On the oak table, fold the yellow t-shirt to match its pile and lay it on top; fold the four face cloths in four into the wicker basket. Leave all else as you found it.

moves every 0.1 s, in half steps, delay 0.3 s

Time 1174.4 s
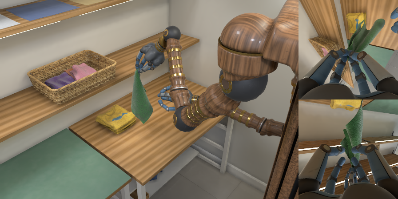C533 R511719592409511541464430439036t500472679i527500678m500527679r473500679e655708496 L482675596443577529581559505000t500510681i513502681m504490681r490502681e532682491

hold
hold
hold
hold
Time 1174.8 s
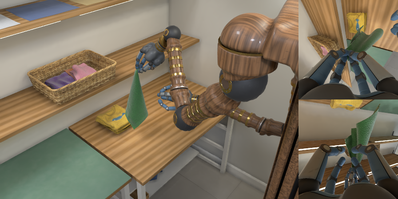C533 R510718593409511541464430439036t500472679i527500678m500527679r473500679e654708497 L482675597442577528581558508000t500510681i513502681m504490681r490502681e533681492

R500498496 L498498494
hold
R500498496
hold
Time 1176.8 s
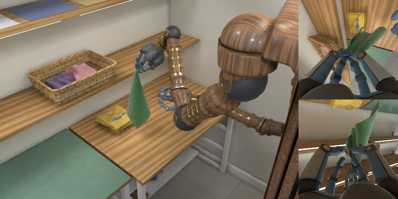C533 R510718593409511541464430439036t500472679i527500678m500527679r473500679e654708497 L481675596442577528581558508000t500510681i513502681m504490681r490502681e533681492

hold
hold
hold
hold
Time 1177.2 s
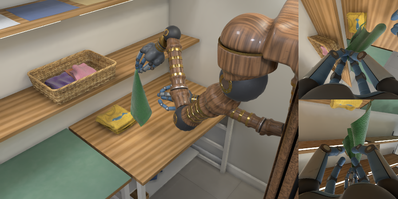C533 R510718593409511541464430439036t500472679i527500678m500527679r473500679e654708497 L481675596442577528581558508000t500510681i513502681m504490681r490502681e533681492

hold
hold
hold
hold
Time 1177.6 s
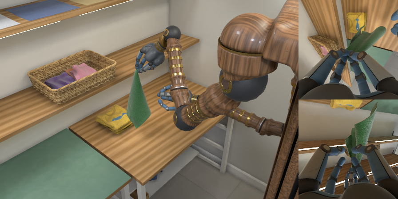C533 R510718593409511541464430439036t500472679i527500678m500527679r473500679e654708497 L481675596442577528581558508000t500510681i513502681m504490681r490502681e533681492

hold
hold
hold
hold
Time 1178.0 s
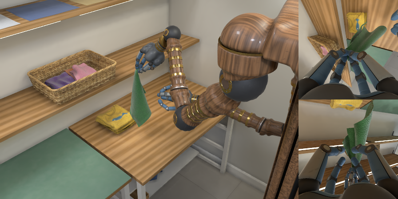C533 R510718593409511541464430439036t500472679i527500678m500527679r473500679e654708497 L481675596442577528581558508000t500510681i513502681m504490681r490502681e533681492

hold
hold
hold
hold
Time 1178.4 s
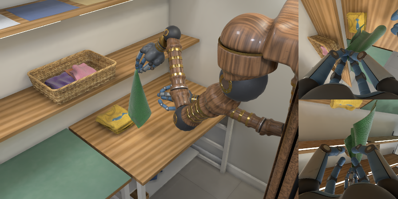C533 R510718593409511541464430439036t500472679i527500678m500527679r473500679e654708497 L481675596442577528581558508000t500510681i513502681m504490681r490502681e533681492

hold
hold
hold
hold
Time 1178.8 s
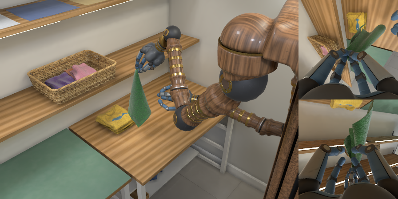C533 R510718593409511541464430439036t500472679i527500678m500527679r473500679e654708497 L481675596442577528581558508000t500510681i513502681m504490681r490502681e533681492

hold
hold
hold
hold
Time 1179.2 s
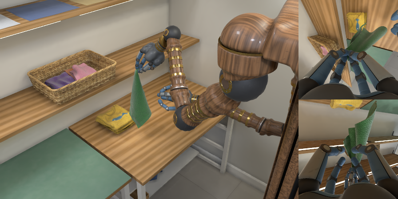C533 R510718593409511541464430439036t500472679i527500678m500527679r473500679e654708497 L481675596442577528581558508000t500510681i513502681m504490681r490502681e533681492

hold
hold
hold
hold
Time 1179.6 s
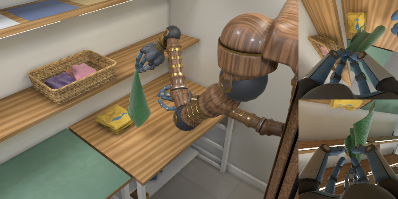C533 R510718593409511541464430439036t500472679i527500678m500527679r473500679e654708497 L481675596442577528581558508000t500510681i513502681m504490681r490502681e533681492

hold
hold
hold
hold
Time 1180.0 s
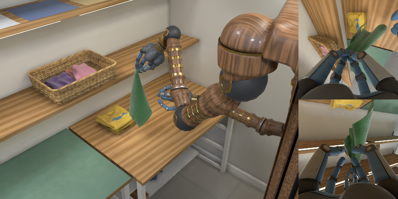C533 R510718593409511541464430439036t500472679i527500678m500527679r473500679e654708497 L481675596442577528581558508000t500510681i513502681m504490681r490502681e533681492

hold
hold
hold
hold
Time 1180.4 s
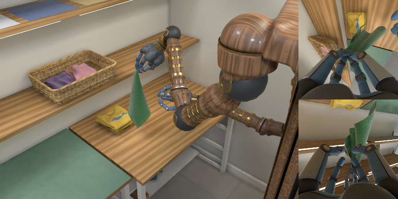C533 R510718593409511541464430439036t500472679i527500678m500527679r473500679e654708497 L481675596442577528581558508000t500510681i513502681m504490681r490502681e533681492

hold
hold
hold
hold
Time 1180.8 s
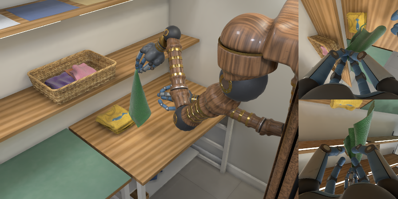C533 R510718593409511541464430439036t500472679i527500678m500527679r473500679e654708497 L481675596442577528581558508000t500510681i513502681m504490681r490502681e533681492

hold
hold
hold
hold
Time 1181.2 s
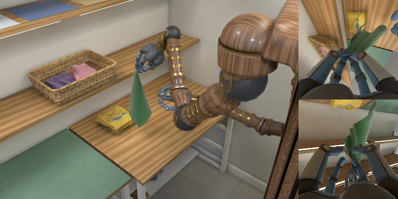C533 R510718593409511541464430439036t500472679i527500678m500527679r473500679e654708497 L481675596442577528581558508000t500510681i513502681m504490681r490502681e533681492

hold
hold
hold
hold
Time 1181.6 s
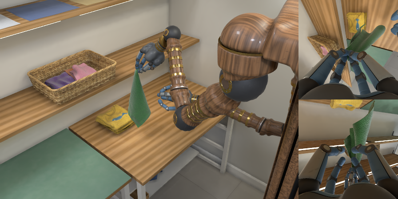C533 R510718593409511541464430439036t500472679i527500678m500527679r473500679e654708497 L481675596442577528581558508000t500510681i513502681m504490681r490502681e533681492

hold
hold
hold
hold
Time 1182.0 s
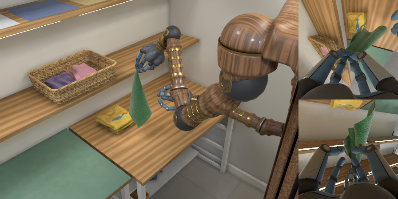C533 R510718593409511541464430439036t500472679i527500678m500527679r473500679e654708497 L481675596442577528581558508000t500510681i513502681m504490681r490502681e533681492

hold
hold
hold
hold
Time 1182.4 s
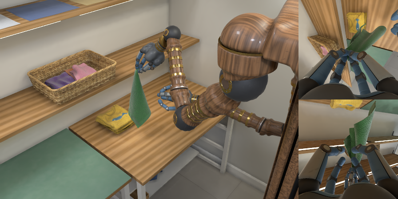C533 R510718593409511541464430439036t500472679i527500678m500527679r473500679e654708497 L481675596442577528581558508000t500510681i513502681m504490681r490502681e533681492

hold
hold
hold
hold
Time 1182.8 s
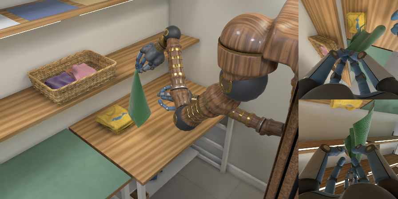C533 R510718593409511541464430439036t500472679i527500678m500527679r473500679e654708497 L481675596442577528581558508000t500510681i513502681m504490681r490502681e533681492

hold
hold
R498500502500496500500
R498500508500494502500
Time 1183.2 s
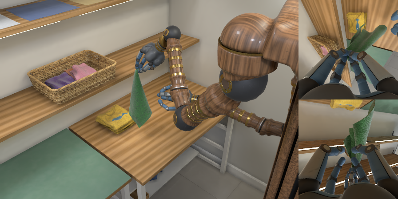C533 R510718593409511541464430439036t500472679i527500678m500527679r473500679e654708497 L481675596442577528581558508000t500510681i513502681m504490681r490502681e533681492

R498500512500492502500
R498500514500492500500
R498500516500492500500
R498500518500490500500
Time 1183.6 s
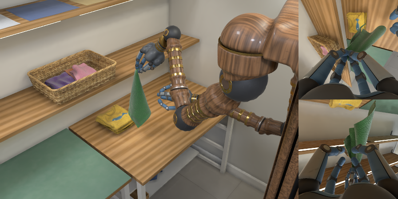C533 R510719594408510538467429438036t500472679i527500678m500527679r473500679e654708498 L481675596442577528581558508000t500510681i513502681m504490681r490502681e533681492

R498500518500490500500
R496500520500490500500
R494502520502488500500
R494500520502488500500
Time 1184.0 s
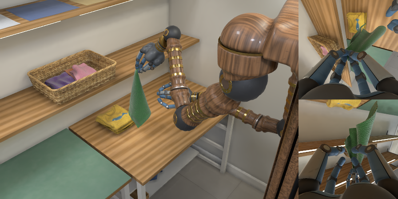C533 R509719598406510532471429435036t500472679i527500678m500527679r473500679e651709502 L481675596442577528581558508000t500510681i513502681m504490681r490502681e533681492

R492500520500488500500
R490500520500486500500
R488500518500486502500
R484500516500488500500
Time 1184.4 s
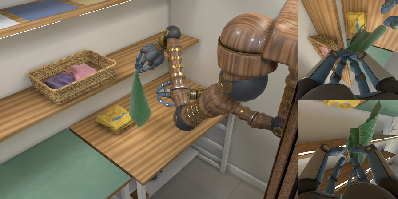C533 R508719603403509523477430433036t500472679i527500678m500527679r473500679e647709508 L481675596442577528581558508000t500510681i513502681m504490681r490502681e533681492

R482502514500488500500
R480500512500488500500
R480500510500488500500
R478500510500488500500 L500498496
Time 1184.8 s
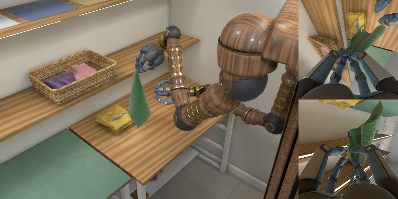C533 R505720607401508514484429431036t500472679i527500678m500527679r473500679e641709515 L481675596442577528581558508000t500510681i513502681m504490681r490502681e533681492

R478500508502490498500
R478500506502490498500
R478500504500490500500
R478498502500492500500
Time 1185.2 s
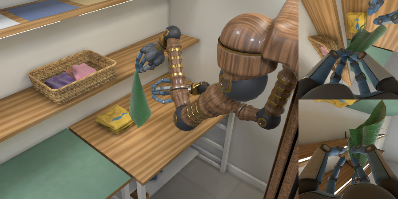C533 R500721610400508505491429430036t500472679i527500678m500527679r473500679e634708523 L481675596442577528581558508000t500510681i513502681m504490681r490502681e533681492

R480498502500492498500
R482500500500492498500
R484498502500494500500
R486500500500496500500
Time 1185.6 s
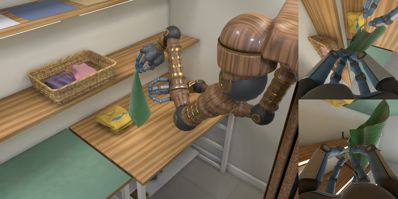C533 R495721611400508498496429429036t500472679i527500678m500527679r473500679e629706529 L481675596442577528581558508000t500510681i513502681m504490681r490502681e533682492

hold
R498498496
hold
hold
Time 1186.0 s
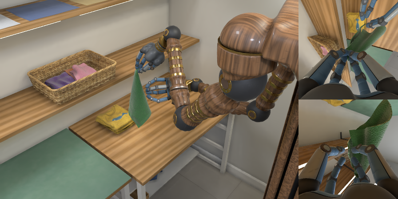C533 R492721612401508493499429429036t500472679i527500678m500527679r473500679e625705533 L481675596442577528581558508000t500510681i513502681m504490681r490502681e533682492

R496498498
R490498498
R486500496
R486500496
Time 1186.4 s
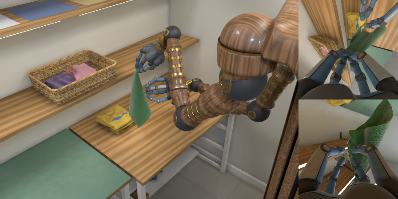C533 R491721612401508494499429429036t500472679i527500678m500527679r473500679e625705534 L481675596442577528581558508000t500510681i513502681m504490681r490502681e533682492

R484498496
R482498496
R480498496
R482498496
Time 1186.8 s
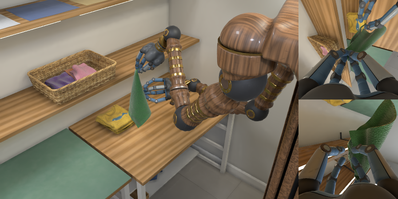C533 R488722612401508494499429429036t500472679i527500678m500527679r473500679e624704535 L481675596442577528581558508000t500510681i513502681m504490681r490502681e533682492

R484500496
R484500496
R486498496
R490498496
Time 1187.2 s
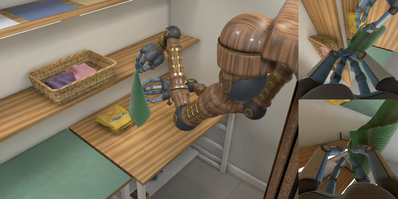C533 R484722612401508494499429429036t500472679i527500678m500527679r473500679e622703536 L481675596442577528581558508000t500510681i513502681m504490681r490502681e533682492

R494498496
hold
hold
hold
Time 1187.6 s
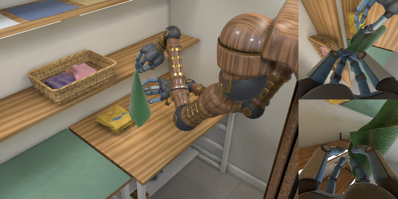C533 R481722611401508494499429429036t500472679i527500678m500527679r473500679e620703537 L481675596442577528581558508000t500510681i513502681m504490681r490502681e533682492

Rt500505500i496500500m500495500r504500500
hold
Rt500505500i496500500m500495500r505500500
Rt500505500i496500500m500495500r505500500
Rt500505500i496500500m500495500r505500500
Rt500505500i496500500m500495500r505500500
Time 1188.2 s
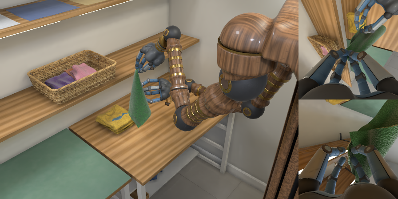C533 R481722611401508494499429429029t500476679i525500679m500524679r475500679e620703537 L481675596442577528581558508000t500510681i513502681m504490681r490502681e533682492

Rt500505500i495500500m500494500r505500500
Rt500505500i495500500m500494500r505500500
Rt500506500i495500500m500494500r505500500
Rt500506500i495500500m500494499r506500500
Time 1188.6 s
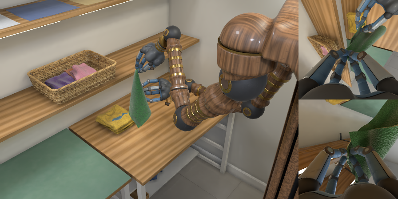C533 R481722611401508494499429429018t500482679i521500679m500519679r481500679e620703537 L481675596442577528581558508000t500510681i513502681m504490681r490502681e533682492

Rt500506499i495499500m500493499r506501499
Rt500508499i493498500m499492499r507501499
Rt500504498i492498498m499491499r508501498
Ri497498498m499496498r510501500
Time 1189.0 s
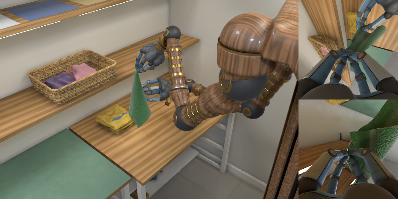C533 R481722611401508494499429429008t500487680i517502680m501514680r485499680e620703537 L481675596442577528581558508000t500510681i513502681m504490681r490502681e533682492

Rr511502499
Rt500506497i494498497m498492496r511502498
Rt500517491i477498488m497474486r523502484
Rt500528482i462498474m497458471r538502468
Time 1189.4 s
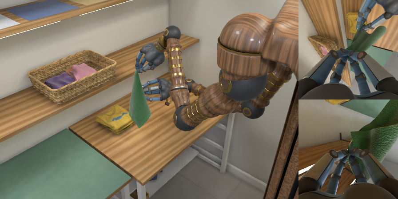C533 R481722611401508494499429429007t500487681i516502681m502513683r487498682e620703537 L481675596442577528581558508000t500510681i513502681m504490681r490502681e533682492

Rt500535474i452497460m497449456r548502453
Ri453497461m497450457r548502455
Rr547502457
Rm498451458
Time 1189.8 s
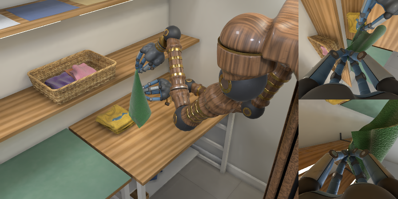C533 R481722611401508494499429429002t500489680i514503680m503511682r490498683e620703537 L481675596442577528581558508000t500510681i513502681m504490681r490502681e533682492

hold
hold
hold
hold
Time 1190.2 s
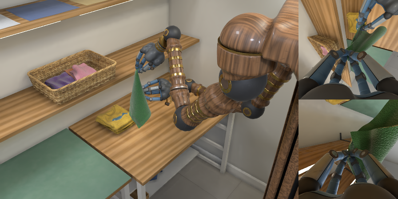C533 R481722611401508494499429429001t500490679i513504680m502511681r490498682e620703537 L481675596442577528581558508000t500510681i513502681m504490681r490502681e533682492

hold
hold
hold
hold
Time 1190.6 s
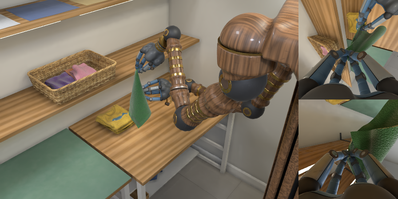C533 R481722611401508494499429429001t500490679i513504680m502511681r490498682e620703537 L481675596442577528581558508000t500510681i513502681m504490681r490502681e533682492

hold
hold
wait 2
R504498494502500498500 L500500492498504500500
R508498492504500496500 L502502488496508502500
